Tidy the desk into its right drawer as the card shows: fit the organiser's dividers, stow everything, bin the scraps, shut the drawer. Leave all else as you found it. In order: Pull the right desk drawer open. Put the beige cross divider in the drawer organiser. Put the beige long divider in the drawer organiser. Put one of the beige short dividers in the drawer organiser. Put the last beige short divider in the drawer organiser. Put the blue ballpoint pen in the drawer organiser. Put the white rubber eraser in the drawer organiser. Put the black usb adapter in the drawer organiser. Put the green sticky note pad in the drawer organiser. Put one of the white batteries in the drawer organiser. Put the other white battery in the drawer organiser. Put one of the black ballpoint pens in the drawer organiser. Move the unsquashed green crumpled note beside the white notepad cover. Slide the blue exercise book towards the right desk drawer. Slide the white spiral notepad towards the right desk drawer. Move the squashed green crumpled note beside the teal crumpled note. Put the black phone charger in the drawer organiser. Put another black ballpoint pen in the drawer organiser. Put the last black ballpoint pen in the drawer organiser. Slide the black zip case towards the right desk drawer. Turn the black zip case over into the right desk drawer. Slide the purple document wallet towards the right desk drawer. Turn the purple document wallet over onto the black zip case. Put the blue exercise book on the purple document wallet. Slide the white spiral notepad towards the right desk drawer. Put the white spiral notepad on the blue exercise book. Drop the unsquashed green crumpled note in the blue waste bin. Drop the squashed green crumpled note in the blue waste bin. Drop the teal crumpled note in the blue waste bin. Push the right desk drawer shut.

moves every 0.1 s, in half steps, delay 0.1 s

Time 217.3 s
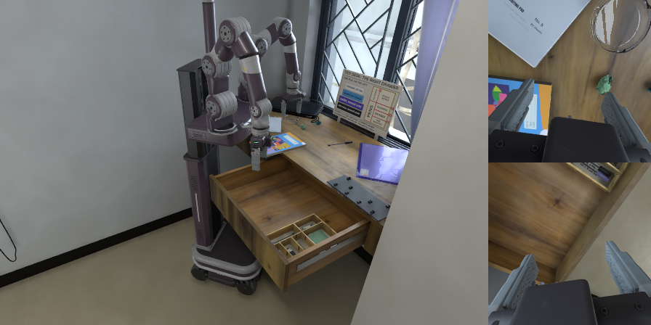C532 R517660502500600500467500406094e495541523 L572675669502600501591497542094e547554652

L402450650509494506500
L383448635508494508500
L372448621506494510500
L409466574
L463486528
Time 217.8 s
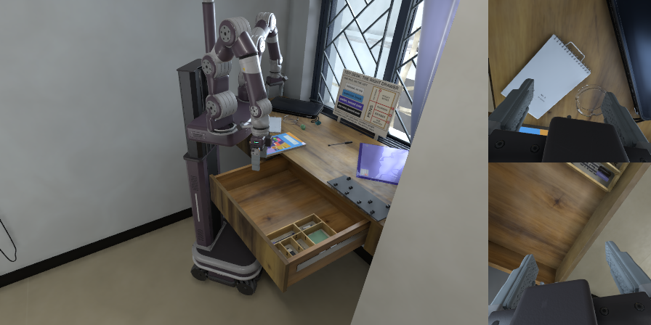C532 R517660502500600500467500406094e495541523 L546662707499600506588499547094e529550665

hold
L500496498503500503500
hold
hold
hold
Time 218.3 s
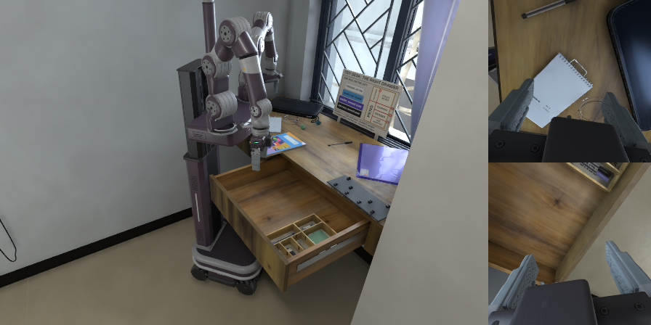C532 R517660502500600500467500406094e495541523 L541661711497600507588500547094e527550666

hold
hold
L500500500
hold
hold
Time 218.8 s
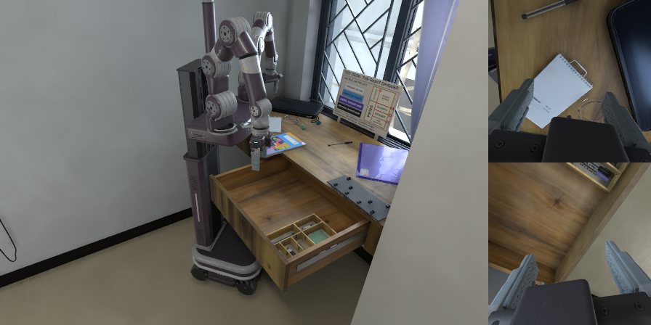C532 R517660502500600500467500406094e495541523 L541661711496600508588500547094e527550666

hold
L505532470498468498500
L513564443497434495500
L516576432495420495500
L516576432495420495500
L516578432495420493500
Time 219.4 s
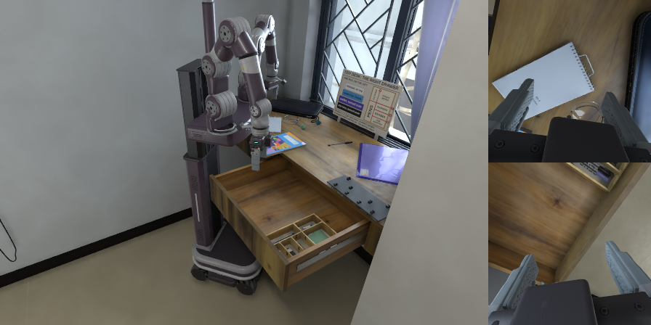C532 R517660502500600500467500406094e495541523 L544672702497600504564499577094e530554668

L515572436495424493500
L507544459497452495500
L502514482498482498500
hold
hold
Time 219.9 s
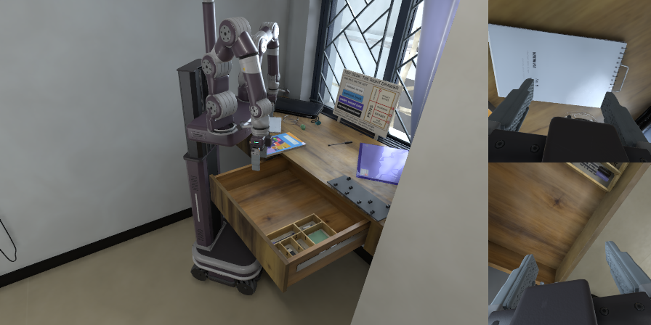C532 R517660502500600500467500406094e495541523 L546686690500600500519500598094e536563671

L502528500
L503556503
L502566502
L502556502
L500540500
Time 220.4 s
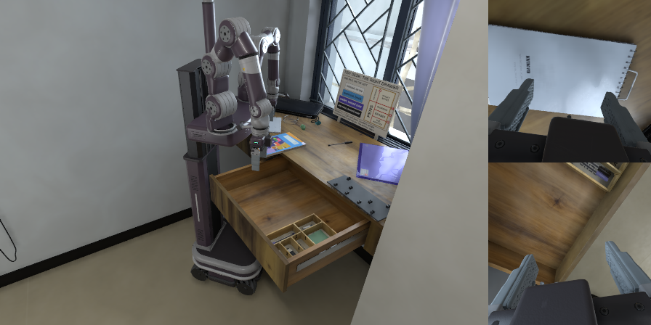C532 R517660502500600500467500406094e495541523 L547695691500600499519501598094e539570676

L498524498
L498508498
hold
hold
L488506491500510500500
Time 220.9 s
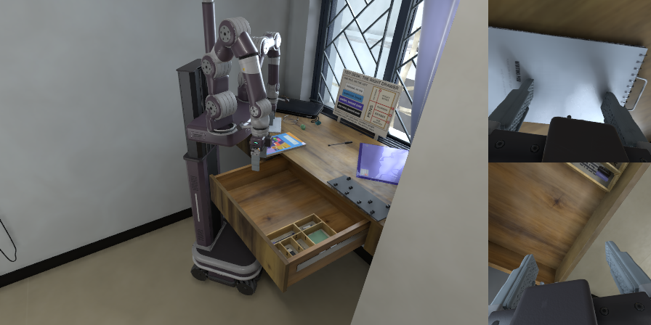C532 R517660502500600500467500406094e495541523 L547701691500600500519499598094e540575679

L477508484500522500500e488506499
Re502500500 L466508478498532502500e476508488
Re503498497 L457508474498540500500e468510480
Re503498497 L453510471498544500500e464508479
Re501500496 L458508470498544500500e468508478
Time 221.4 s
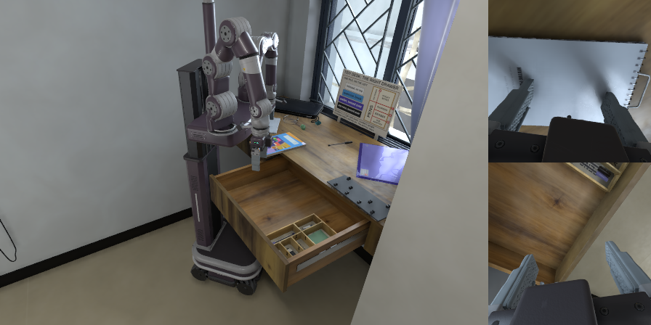C532 R517660502500600500467500406094e495540523 L542701688500600501539499592094e536575676

L474508461498542502500e486506480
Re500500498 L494508454500542502500e502506474
L514508446500542500500e519506470
L528510439498542500500e528508465
Re498502502 L537508439498540500500e534508459
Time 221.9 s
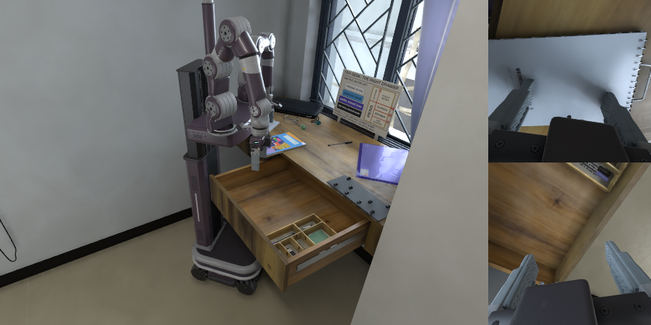C532 R517660502500600500467500406094e495540523 L538701679500600501570499571094e533575669

L539508447498536500500e537508465
L524508467498522500500e527506482
L509508486e512508494
hold
L500508498498502500500
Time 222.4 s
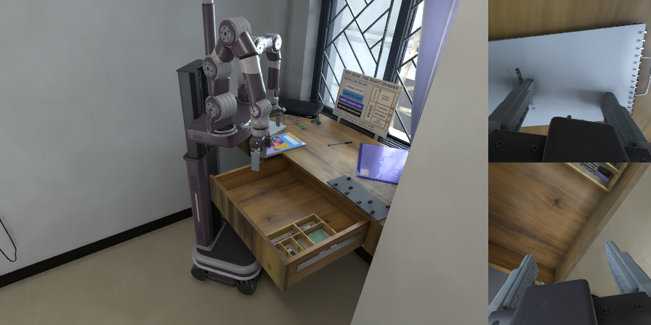C532 R517660502500600500467500406094e495540523 L545701669500600500585499552094e539575661

hold
hold
Re500500502 L500474498e500474500
Re499500504 L499442504498504502500e494442499
L491430531498514502500
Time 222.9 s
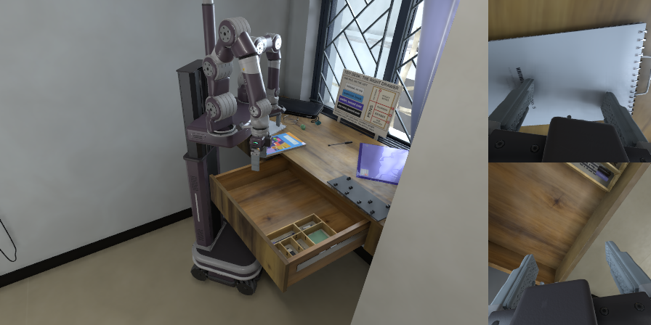C532 R517660502500600500467500406094e495541523 L545699668500600500585500552094e539573661

L478444561494528501500
Re500500502 L469462589492540500500e462480543
L464478611491548502500
L462488621493546503500
L461492625498538502500
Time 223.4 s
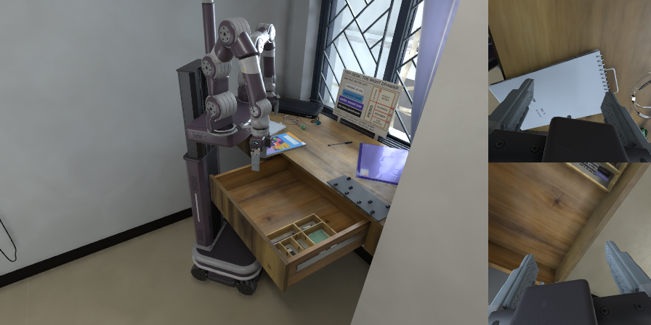C532 R517660502500600500467500406094e495541523 L539686686499600495596502527094e530564668

L462494621502530500500
L460494622504526499500
L460494622506524499500
L459496624506524499500
L462496623506524499500
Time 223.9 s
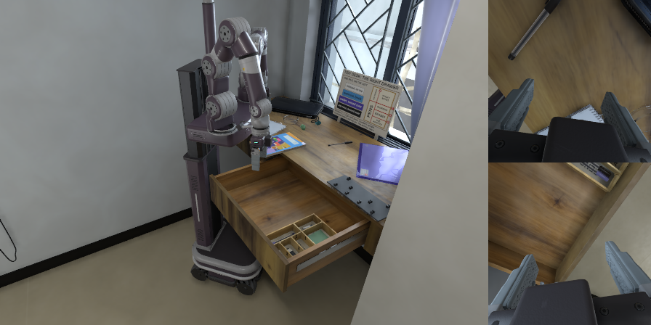C532 R517660502500600500467500406094e495541523 L529685718499600495600501499094e522571682

L461496625507524497500
L461496625507522497500
L464496615507520497500
L475496572504514499500
L490496526504506501500
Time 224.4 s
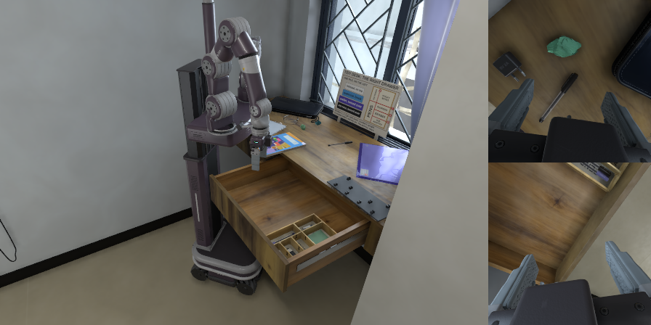C532 R517660502500600500467500406094e495541523 L520685750501600498598499478094e516584696

hold
hold
hold
hold
L500522518500474500492
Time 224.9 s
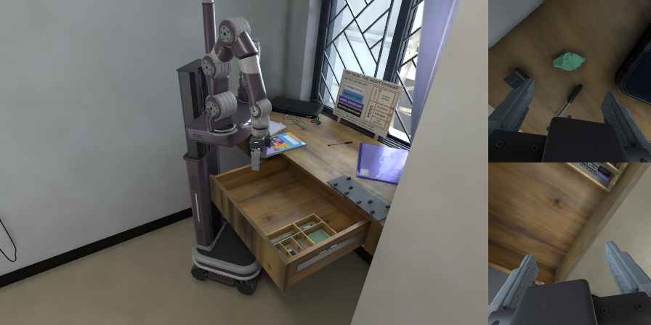C532 R517660502500600500467500406094e495541523 L519684753500600500597500476094e515586697

L499546533500452500500
L498556526500460500500
L499554512502480500500
L500552502
L500548498502498500500
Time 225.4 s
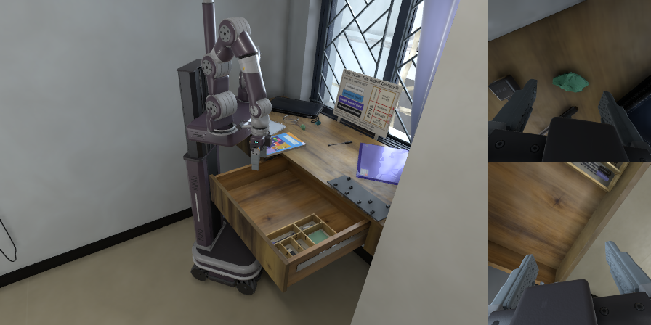C532 R517660503500600500467500406094e495541523 L518695758500600499600500501086e515598702

L500534498
L500516498
hold
L498500498502500500460
L498500498500500500460
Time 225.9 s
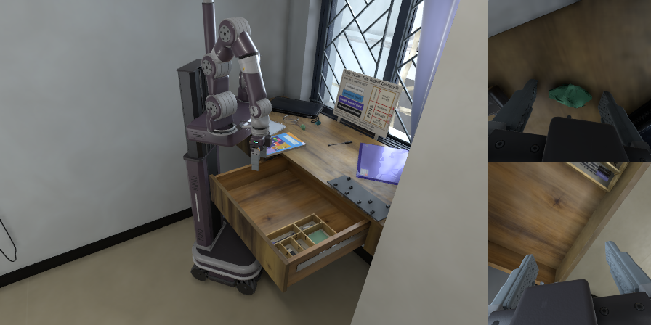C532 R517660502500600500467500406094e495541523 L518703759500600500600500502086e515604703

L500500498500500500460
L500502498500500500490
L502500498500500500490
L501500496500500500490
L501500496500500500490
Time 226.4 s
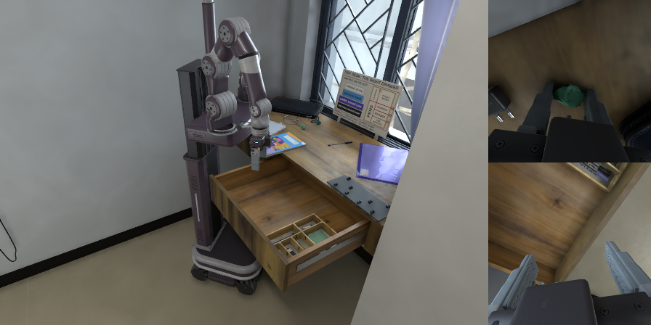C532 R517660502500600500467500406094e495541523 L518703759500600500600500502043e515604703

L500500498500500500490
L500500498500500500490
L500500498500500500490
L500500498500500500490
L500500498500500500490
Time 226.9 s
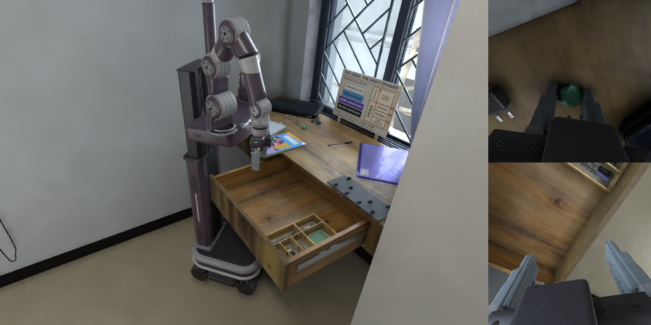C532 R517660502500600500467500406094e495541523 L518703758500600500600500502033e515604703

L500500498500500500490
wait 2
L500462498
L503428495
L519416480500506500500
L540430458498512500500
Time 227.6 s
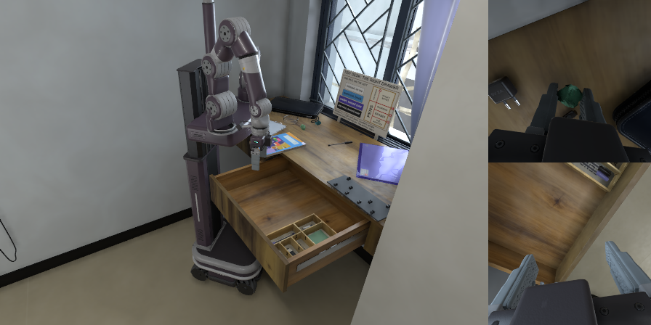C532 R517660503500600500467500406094e495541523 L519694758500600501600500501033e515598702

L569458434498520500500
L591484414498526500500
L602496404498530502500
L604496403498530500500
L602496402498530500500
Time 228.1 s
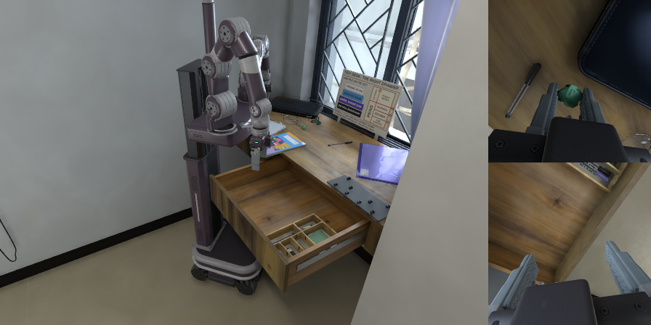C532 R517660502500600500467500406094e495541523 L540687739499600501598501480033e526582692

L602498402498532500500
L600498402498536498500
L602498402498538498500
L602496402498538498500
L600498404498538500500
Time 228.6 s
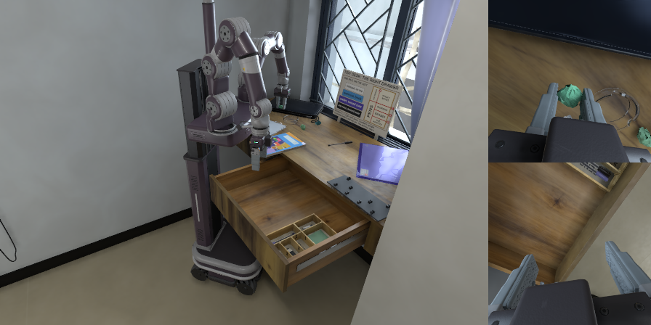C532 R517660502500600500467500406094e495541523 L567687714499600501587501451033e542575679

L600498404498538500500
L600498404498538498500
L602498404498538498500
L602498404498538498500
L597508409498536498500
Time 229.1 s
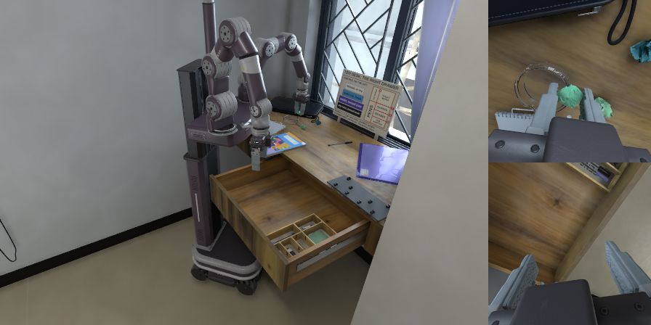C532 R517660502500600500467500406094e495541523 L593687689499600501566501425033e558574665

L587524417498532498500
L556550445498522498500
L524570477
L503562495
L498540498
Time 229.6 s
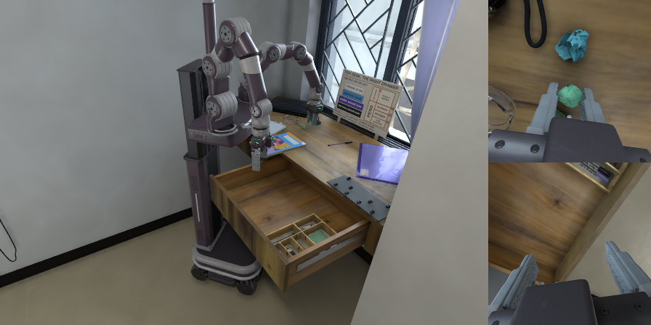C532 R517660502500600500467500406094e495541523 L608699675499600500550500414033e571585656

L498518498
hold
hold
hold
hold
hold
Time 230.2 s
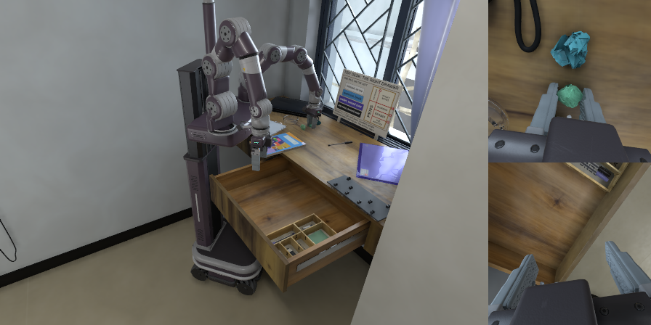C532 R517660502500600500467500406094e495541523 L609703675500600500550500413033e572589657

L496496501
hold
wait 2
L498498500500500500522
hold
hold
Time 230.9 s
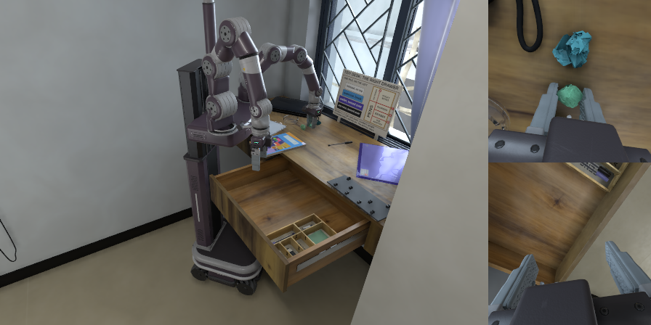C532 R517660502500600500467500406094e495541523 L608702675500600500550500413045e572589657

hold
L498478498
L498442498
L484424509
L455430527
